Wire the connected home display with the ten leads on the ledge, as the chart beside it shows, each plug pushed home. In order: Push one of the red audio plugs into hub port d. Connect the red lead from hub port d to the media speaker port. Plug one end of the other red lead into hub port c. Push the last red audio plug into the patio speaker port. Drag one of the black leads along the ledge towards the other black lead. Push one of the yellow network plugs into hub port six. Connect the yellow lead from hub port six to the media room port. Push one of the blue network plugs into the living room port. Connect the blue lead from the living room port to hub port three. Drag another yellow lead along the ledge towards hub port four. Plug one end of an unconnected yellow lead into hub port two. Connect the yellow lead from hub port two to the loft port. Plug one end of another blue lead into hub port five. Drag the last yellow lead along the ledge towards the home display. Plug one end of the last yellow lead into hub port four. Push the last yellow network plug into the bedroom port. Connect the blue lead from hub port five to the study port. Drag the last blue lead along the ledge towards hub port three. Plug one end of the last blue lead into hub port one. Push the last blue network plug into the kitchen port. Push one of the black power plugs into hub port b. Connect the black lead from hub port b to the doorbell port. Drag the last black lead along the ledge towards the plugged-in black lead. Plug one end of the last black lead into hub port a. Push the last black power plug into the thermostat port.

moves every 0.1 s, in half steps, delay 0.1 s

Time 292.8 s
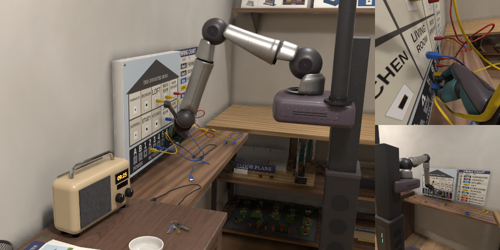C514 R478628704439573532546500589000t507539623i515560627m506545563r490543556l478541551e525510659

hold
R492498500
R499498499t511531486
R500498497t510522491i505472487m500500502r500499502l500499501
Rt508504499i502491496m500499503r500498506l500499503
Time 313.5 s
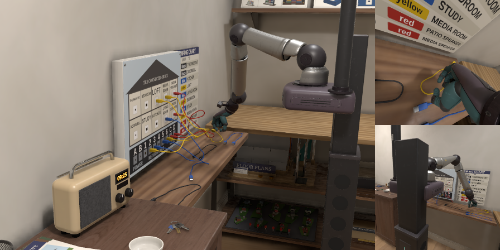C514 R544643800497600498443500582007t518532606i518563608m506543574r490541566l479539560e558514738

R512494487499528501500
R512496489500522500500
R509496492500516500500
R505498493
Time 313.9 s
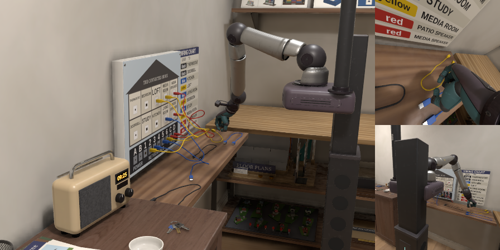C514 R546642798495600498457500590007t518532606i518563608m506543574r490541566l479539560e555514733

R503498497500504500500
hold
hold
hold
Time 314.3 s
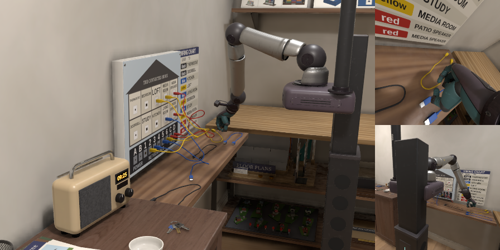C514 R546642798495600498460500591007t518532606i518563608m506543574r490541566l479539560e554514733

R497506497500506500500t500499500i500501500
R493514495500512500500
R488526492500520500500
R482534492500524500500
R482544492500526500500
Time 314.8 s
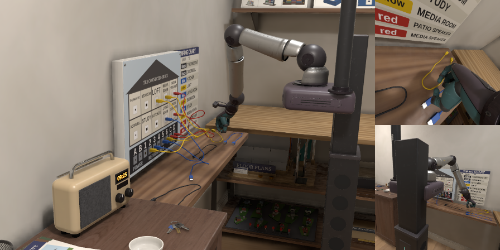C514 R545645797495600499467500594008t518531606i518564608m506544574r490541566l479539560e551518729

R484550491500526500500
R489548494500520500500
R495542497
R499532499500506500500
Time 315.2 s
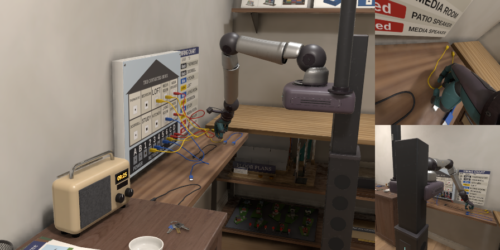C514 R542654796495600499480500598008t518531606i518564608m506544575r490541566l479539560e547527725

R501524499
R500514500
R501510499
hold
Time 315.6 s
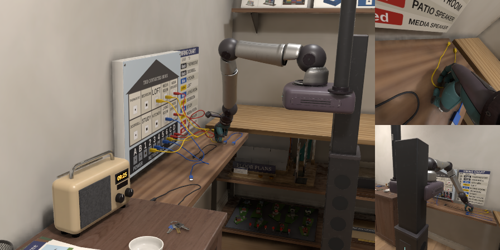C514 R542657796495600499481500598008t518531606i518564608m506544575r490541566l479539560e547531724

hold
hold
Rt500505500i500495500
hold
Ri501495500
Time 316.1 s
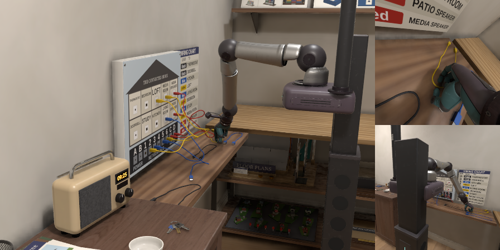C514 R542657796495600499481500598005t518533606i518562608m506544574r490541566l479539560e546531724

Ri501495500
hold
Rt500496500i500496500
Ri500496500
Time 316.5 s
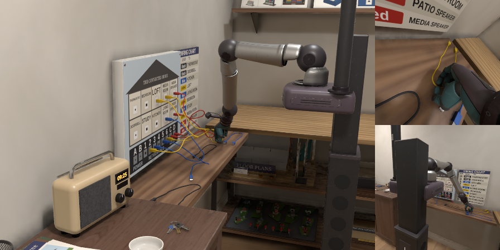C514 R542657796495600499481500598000t518536606i519556607m506544575r490541566l479539560e546531724

Ri500496500
Rt500499500i500500501
Rt500503499i500499499m500500499r500500499l500500499
Rt501506498i501497498m500500497r500500497l500500497
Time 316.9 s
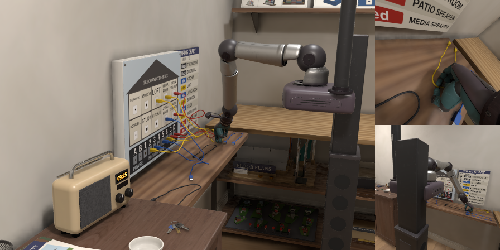C514 R542657796495600499481500598001t518532606i519553607m506543574r490541566l479539560e546531724

Rt501508497i501495497l501500497
Ri501495498m500500497r500500497
R500500500t500505498m500500497r500500497l501501498
Rt500505498i500495498m500500497l500500498
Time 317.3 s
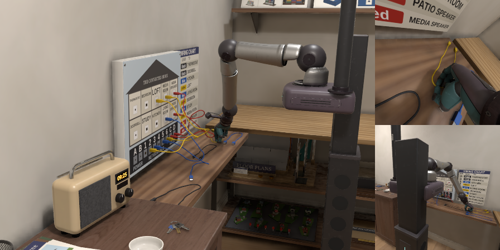C514 R542658796495600499481500598000t518537605i520551606m507544570r490541562l479540556e546531724

R500502500t500506498m500500497r500500497l500500498
Ri501495498m500500497r500500497l500500498
R503504500m500500497l500501498
Rt501507497i501494497m500500497r500501497l500501498
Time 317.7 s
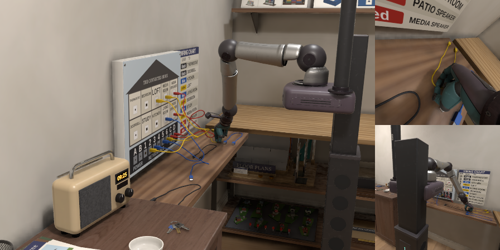C514 R541657796495600499481500598000t518537606i519551607m507544566r490540559l479541553e546531724

R501502499m500500497l500501498
hold
Rm500501498r499501499l500501499
hold
Rr500501499
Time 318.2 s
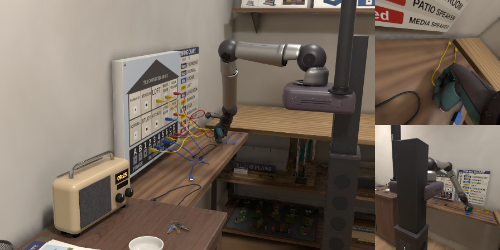C514 R541657796495600499481500598000t518537606i519551607m507545563r490542556l478542551e546531724

Rr500501499
hold
R501498499
R503494500
R503488500500500503500
R503476503
R503462503500500506500
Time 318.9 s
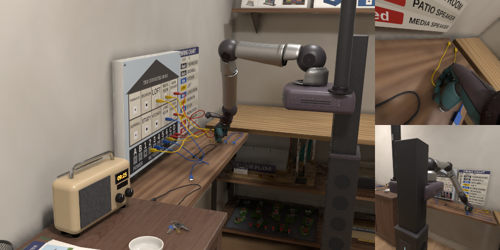C514 R542657796495600499481500598000t518537606i519551607m507545563r490543556l478542551e547530724

R503446503498500507500
R505430506498500510500
R505414509496500514500
R506402513496500517500
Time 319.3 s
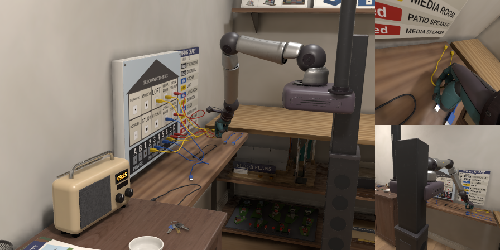C514 R542647797490600499481500598000t518537606i519551607m507545563r490543556l478542551e550518728

R506390516496500520500
R509378519495500521500
R510372520495500521500e593378541
R510368523495500521500e605382537
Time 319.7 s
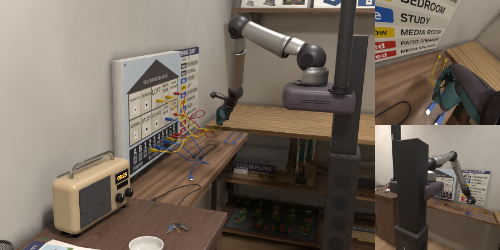C514 R542629800479598496482500598000t518537606i519551607m507545563r490543556l478542551e563498735

R508370525495500521500e613390531
R508370527495498521500e622398528
R510370529496498520500e629408524
R510370529496498520500
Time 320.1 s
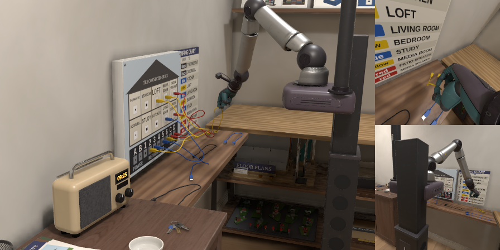C514 R543607804468594494482500598000t518537606i519551607m507545563r490543556l478542551e582481739

R510372529496500517500
R508372530495500515500
R508372533498500513500
R508372536499500511500
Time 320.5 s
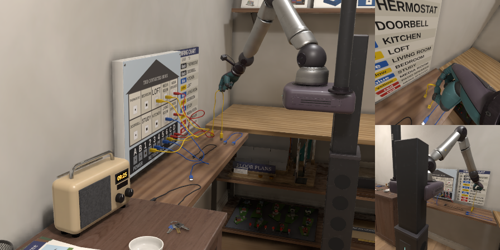C514 R544586809459591492481501598000t518537606i519551607m507545563r490543556l478542551e607470742

R509380535500500508500
R509390532498500507500
R507406526
R506422522
